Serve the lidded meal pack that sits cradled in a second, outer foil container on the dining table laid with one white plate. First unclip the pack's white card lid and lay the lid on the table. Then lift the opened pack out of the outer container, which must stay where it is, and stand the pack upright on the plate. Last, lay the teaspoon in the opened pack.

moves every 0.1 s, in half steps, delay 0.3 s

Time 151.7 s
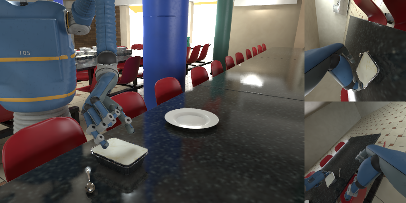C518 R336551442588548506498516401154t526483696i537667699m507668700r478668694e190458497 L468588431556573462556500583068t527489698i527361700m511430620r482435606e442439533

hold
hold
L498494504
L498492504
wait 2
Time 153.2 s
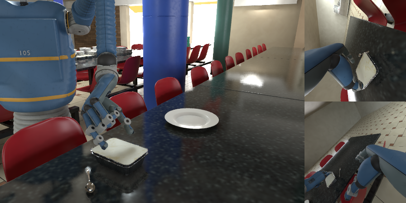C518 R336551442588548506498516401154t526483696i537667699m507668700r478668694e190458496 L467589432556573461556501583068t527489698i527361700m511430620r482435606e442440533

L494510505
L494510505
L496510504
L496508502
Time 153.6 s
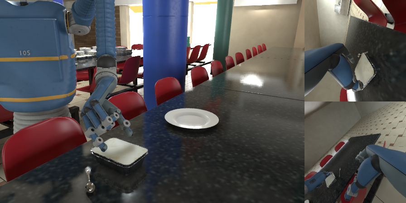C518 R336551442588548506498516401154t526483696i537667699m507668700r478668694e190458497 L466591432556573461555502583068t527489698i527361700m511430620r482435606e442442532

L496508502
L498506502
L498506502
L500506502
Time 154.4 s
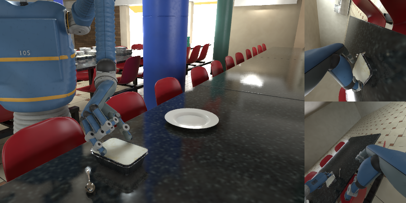C518 R336551442588548506498516401154t526483696i537667699m507668700r478668694e190458497 L466595432556573461555502583068t527489698i527361700m511430620r482435606e442445530

L498504502
L500504502
L498504502
L498506502
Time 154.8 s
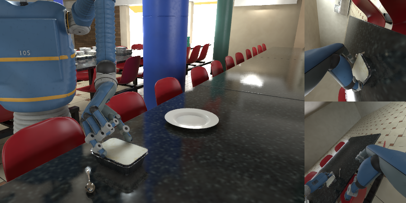C518 R336551442588548506498516401154t526483696i537667699m507668700r478668694e190458497 L466597432556573461555502583068t527489698i527361700m511430620r482435606e443446530

L498496502
hold
hold
hold
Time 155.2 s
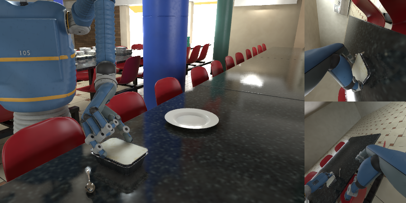C518 R336551442588547506498516401154t526483696i537667699m507668700r478668694e190458496 L465597432556573461555502583068t525490698i526361700m511430620r482435606e442447529

hold
Lt502499500
Lt502498500i500501500
L500498502t501490500i500509500
Lt501487500i500512500
L498500502498500500500i500512500
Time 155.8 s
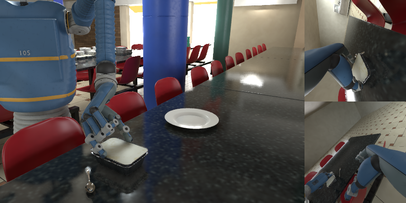C518 R336551442588547506498516401154t526483696i537667699m507668700r478668694e190458496 L465597432556573461556502583068t526490698i526361700m511430620r482435606e443446530

Lt501499500i500502500
Lt501497500i501506500m500500497r500500497
Lt502491500i501510500m500501495r500500495
L500502504t502490499i501512499m500501495
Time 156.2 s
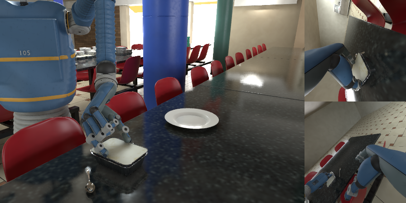C518 R336551442588547506498516401154t526483696i537667699m507668700r478668694e190458496 L465597432556573461556502583055t525480698i526369700m511430620r482435606e443446530

Lt502487499i501514499m500500495r500500495
Li502515499m500500495r500500495
Lm500500495
Lm500500495r500499496
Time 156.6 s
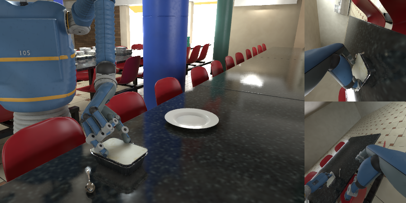C518 R336551442588547506498516401154t526483696i537667699m507668700r478668694e190458497 L465597432556573461556502583054t525480698i526370700m511431615r482435602e443447529

Lm500500495r500499496
Lm500500495r500499496
Lm501499495r500499496
hold
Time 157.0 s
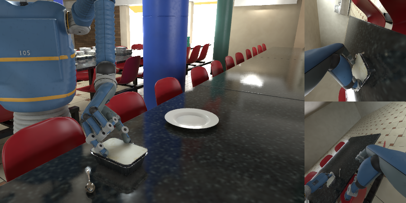C518 R336551442588547506498516401154t526483696i537667699m507668700r478668694e190458496 L465597432556573461556502583054t524480698i526370700m511430609r482435597e443447529

Lm500498498r500498498
hold
hold
hold
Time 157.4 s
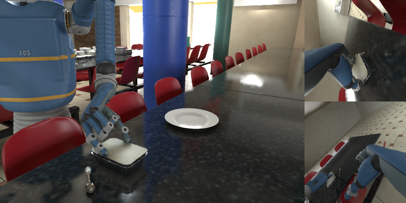C518 R336551442588547506498516401154t526483696i537667699m507668700r478668694e190458496 L465597432556573461556502583054t524480698i526370700m511429602r482433592e443447529

hold
hold
hold
hold
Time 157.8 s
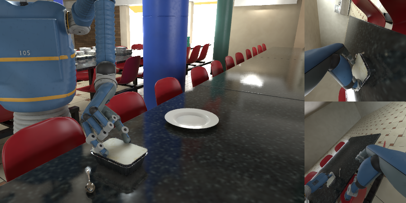C518 R336551442588547506498516401154t526483696i537667699m507668700r478668694e190458496 L465597432556573461556502583055t524480698i526370700m511428602r482432591e443447529

hold
hold
hold
hold
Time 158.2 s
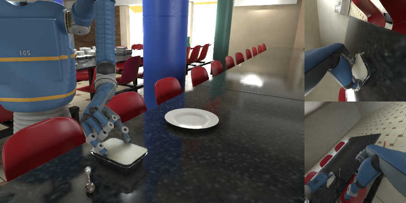C518 R336551442588547506498516401154t526483696i537667699m507668700r478668694e190458496 L465597432556573461556502583055t524480698i526370700m511428602r482432591e443447529

hold
hold
hold
hold
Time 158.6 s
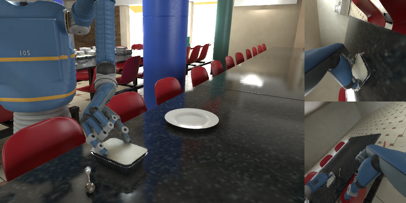C518 R336551442588547506498516401154t526483696i537667699m507668700r478668694e190458496 L465597432556573461556502583055t524480698i526370700m511428602r482432591e443447529

hold
hold
hold
hold
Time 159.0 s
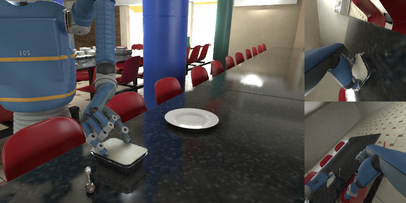C518 R336551442588547506498516401154t526483696i537667699m507668700r478668694e190458496 L465597432556573461556502583055t524480698i526370700m511428602r482432591e443447529

hold
hold
hold
hold
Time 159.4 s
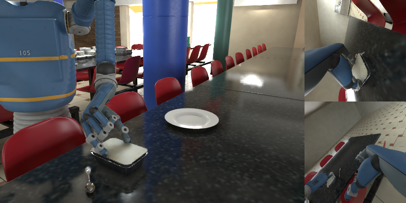C518 R336551442588547506498516401154t526483696i537667699m507668700r478668694e190458496 L465597432556573461556502583055t524480698i526370700m511428602r482432591e443447529

hold
hold
hold
hold
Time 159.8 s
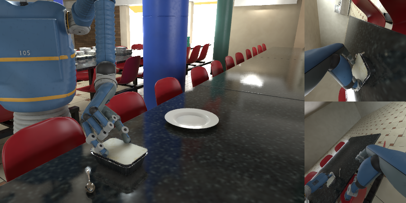C518 R336551442588547506498516401154t526483696i537667699m507668700r478668694e190458496 L465597432556573461556502583055t524480698i526370700m511428602r482432591e443447529

hold
hold
hold
hold
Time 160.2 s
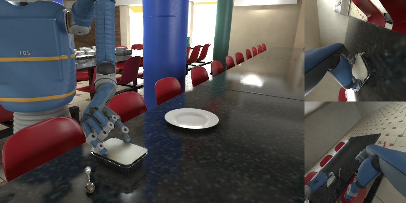C518 R336551442588547506498516401154t526483696i537667699m507668700r478668694e190458496 L465597432556573461556502583055t524480698i526370700m511428602r482432591e443447529

hold
hold
Lt504487500m500500499r499499499
hold
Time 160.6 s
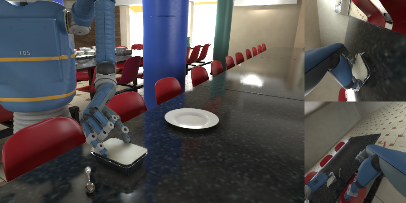C518 R336551442588547506498516401154t526483696i537667699m507668700r478668694e190458496 L465597432556573461556502583055t524480698i526370700m511428602r482432591e443447529

hold
hold
hold
hold
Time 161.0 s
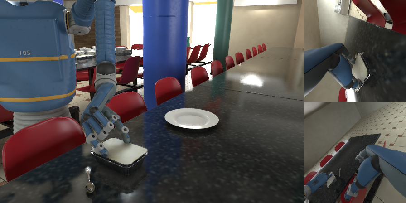C518 R336551442588547506498516401154t526483696i537667699m507668700r478668694e190458496 L465597432556573461556502583055t525480698i526370700m511428601r481431590e443447529

hold
hold
hold
hold
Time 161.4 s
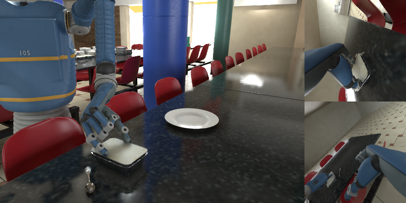C518 R336551442588547506498516401154t526483696i537667699m507668700r478668694e190458496 L465597432556573461556502583055t525480698i526370700m511428601r481431590e443447529

hold
hold
hold
hold
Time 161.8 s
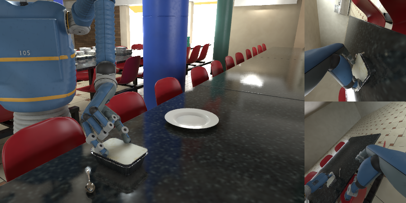C518 R336551442588547506498516401154t526483696i537667699m507668700r478668694e190458496 L465597432556573461556502583055t525480698i526370700m511428601r481431590e443447529

hold
hold
hold
hold
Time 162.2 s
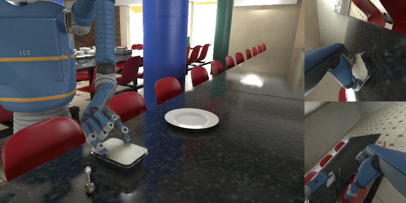C518 R336551442588547506498516401154t526483696i537667699m507668700r478668694e190458496 L465597432556573461556502583055t525480698i526370700m511428601r481431590e443447529

hold
hold
hold
hold
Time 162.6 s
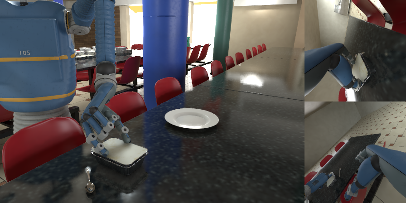C518 R336551442588547506498516401154t526483696i537667699m507668700r478668694e190458496 L465597432556573461556502583055t525480698i526370700m511428601r481431590e443447529

hold
hold
hold
hold
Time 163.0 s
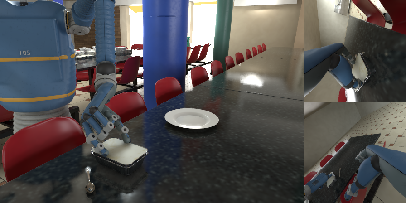C518 R336551442588547506498516401154t526483696i537667699m507668700r478668694e190458496 L465597432556573461556502583055t525480698i526370700m511428601r481431590e443447529

hold
hold
hold
hold
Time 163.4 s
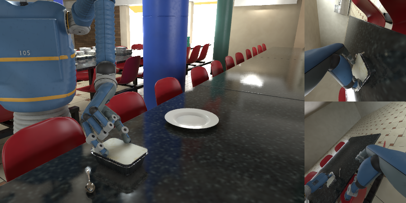C518 R336551442588547506498516401154t526483696i537667699m507668700r478668694e190458496 L465597432556573461556502583055t525480698i526370700m511428601r481431590e443447529

hold
hold
hold
hold
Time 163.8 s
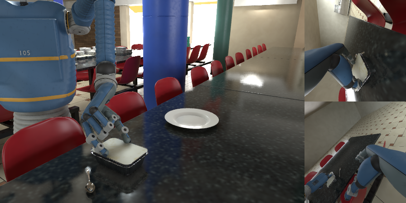C518 R336551442588547506498516401154t526483696i537667699m507668700r478668694e190458496 L465597432556573461556502583055t525480698i526370700m511428601r481431590e443447529

hold
hold
hold
hold
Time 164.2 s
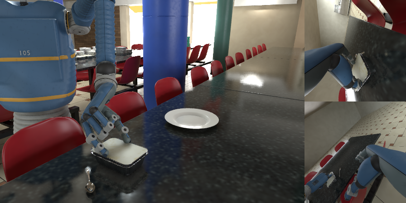C518 R336551442588547506498516401154t526483696i537667699m507668700r478668694e190458496 L465597432556573461556502583055t525480698i526370700m511428601r481431590e443447529

hold
hold
hold
hold
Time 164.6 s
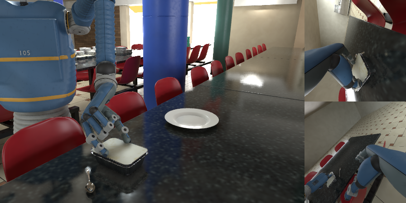C518 R336551442588547506498516401154t526483696i537667699m507668700r478668694e190458496 L465597432556573461556502583055t525480698i526370700m511428601r481431590e443447529

hold
hold
hold
L502500502503500506500
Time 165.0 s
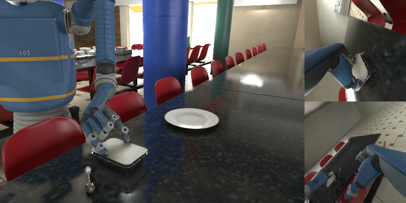C518 R336551442588547506498516401154t526483696i537667699m507668700r478668694e190458496 L465597432556573461556502583055t525480698i526370700m511428601r481431590e443447529

L502498502505500510500
L504498502507500513500
L502500502507500511500
L502500502505500510500
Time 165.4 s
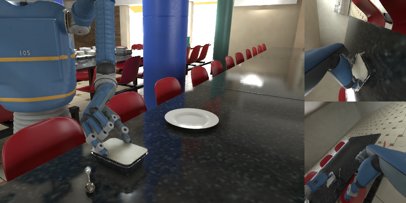C518 R336551442588547506498516401154t526483696i537667699m507668700r478668694e190458496 L465597432556573461556502583055t525480698i526370700m511428601r481431590e443447530

L500502504
hold
hold
hold
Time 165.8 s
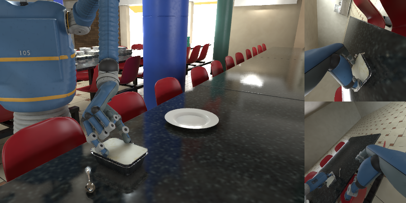C518 R336551442588547506498516401154t526483696i537667699m507668700r478668694e190458496 L466597432551578464555502583055t525480698i526371700m511428601r481431590e447446533

hold
hold
L498498504
hold
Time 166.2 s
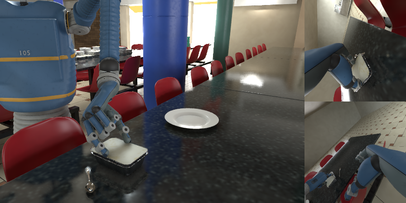C518 R336551442588547506498516401154t526483696i537667699m507668700r478668694e190458496 L466597432551578464555502583055t525480698i526371700m511428601r481431590e448446534

hold
L498494504t502485499i501514499
L498490504
L498486504
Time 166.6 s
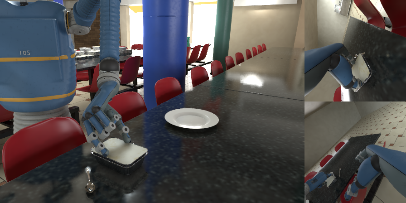C518 R336551442588547506498516401154t526483696i537667699m507668700r478668694e190458496 L466597432551579464555502583054t525480698i526372700m511428601r481431590e448446534

hold
hold
hold
hold
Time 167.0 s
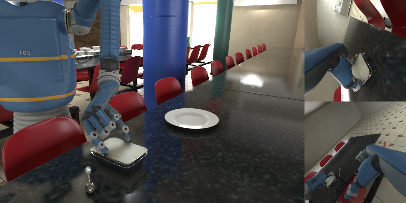C518 R336551442588548506498516401154t526483696i537667699m507668700r478668694e190458497 L466596432550579464555502583054t525480698i526372700m511428601r481431590e449445534

hold
hold
hold
L500480502t501486499i502514499
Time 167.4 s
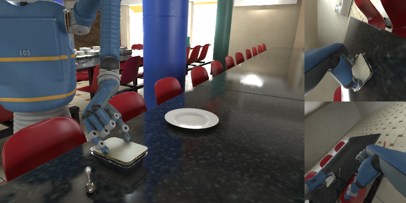C518 R336551442588548506498516401154t526483696i537667699m507668700r478668694e190458497 L466595432550579464555502583054t526480698i526372700m511428601r481431590e449445535

L500464504t501487499i502513499e488484501
L510456517t501488499i502512499e486474505
L519462534t501489499e497474514
L535478561502500500500i501511499
L551490580
L563498599t500490499
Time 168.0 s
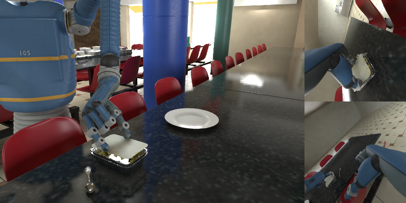C518 R336551442588548506498517401154t526483696i537667699m507668700r478668694e190458497 L466592432550579464556503583054t526480698i526372700m511428601r481431590e448441536

L570502606i501510499
L570502610
L568506611e569508578
L561514601e558514565
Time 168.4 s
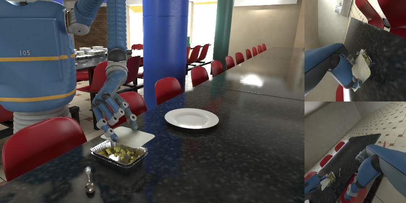C518 R336551442588547506498516401154t526483696i537667699m507668700r478668694e190458496 L473589444550579464556502583054t526480698i526372700m511428601r481431590e454437544

L552526586e548526546
L535544559e537540515
L523558536e525552488
L512568517e515560467
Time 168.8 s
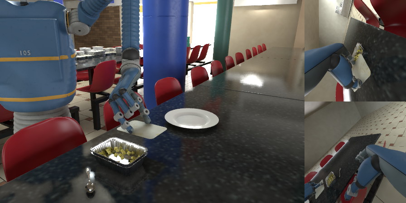C518 R336551443588547506498516401154t526483696i537667699m507668700r478668694e190458497 L485590462550579463556503583054t525480698i526372700m511428601r481431590e467437559

L503570508e508564457
L498562504e506560459
L496552502
L496534504
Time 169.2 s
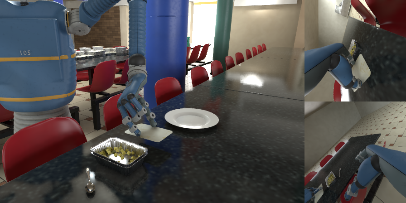C518 R336551442588548506498516401154t526483696i537667699m507668700r478668694e190458496 L491599469550579464556502583054t525480698i526372700m511428601r481431590e473444561

hold
L498500502
hold
hold
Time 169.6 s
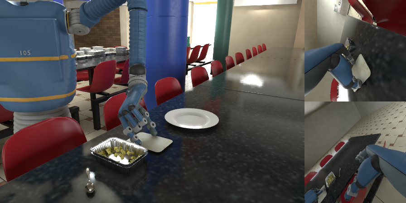C518 R336551442588548506498516401154t526483696i537667699m507668700r478668694e190458496 L491609470550579465555502583054t525480698i526372700m511428601r481431590e474452556

hold
hold
hold
hold
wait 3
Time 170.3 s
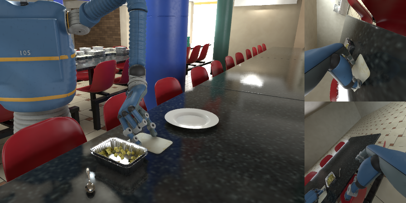C518 R336551442588548506498516401154t526483696i537667699m507668700r478668694e190458496 L491610470550579465556502583054t524480698i526372700m511428601r481431590e474452556

hold
hold
hold
Lt503490499
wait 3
Lt502492500i501507500
Lt500497500i500502500
Lt500501500i500499500
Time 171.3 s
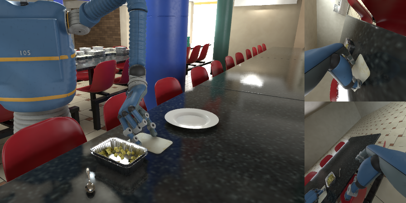C518 R336551442588548506498516401154t526483696i537667699m507668700r478668694e190458496 L491610470550579465556502583054t524480698i526372700m511428601r481431590e474452556

Lt500503500i500498500
Lt500504500i500496500
Lt500506500i500495500
Lt502513500i500488500m500502508r501503507
Lt503522500i500482500m500501509r501505510
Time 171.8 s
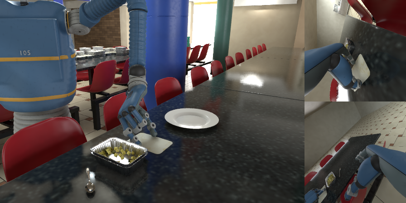C518 R336551442588548506498516401154t526483696i537667699m507668700r478668694e190458496 L491610470550579465556502583055t524481698i526371700m511428601r481431590e474452556

Lt504529499i500481500m500500509r501503512
Lt505523498i501486499m500500510r500501509
Lt503512498m500500509r500500506
Lt500496501i500497500
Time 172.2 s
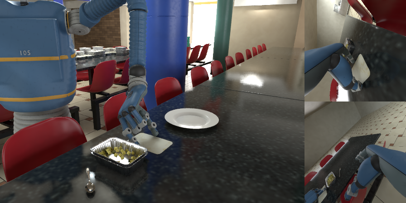C518 R336551442588548506498516401154t526483696i537667699m507668700r478668694e190458496 L491610470550579465556502583074t524494698i526357700m511430607r482434596e474453556

L498492500t499492501m500500503r500500502
L498474500t499491502
L498452500t499494501
L496418498t499498500
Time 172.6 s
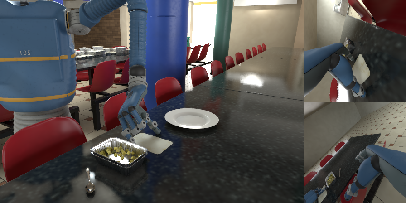C518 R336551442588548506498516401154t526483696i537667699m507668700r478668694e190458496 L491610470550579465556502583103t528515696i527343699m511430618r482435605e474453556

L491398493e478430528
L477398470t500501500e460430505
L463414443e445446471
L448446414
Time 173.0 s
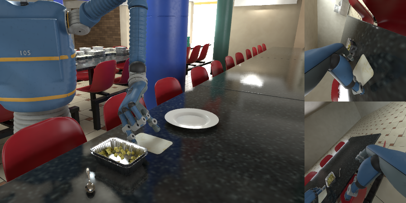C518 R336551442588548506498516401154t526483696i537667699m507668700r478668694e190458496 L491604470550579464556502583094t526506698i526343700m511430619r482435606e474448559

L439472397
L432492391502500496500
L430496392500500496500
L431496396
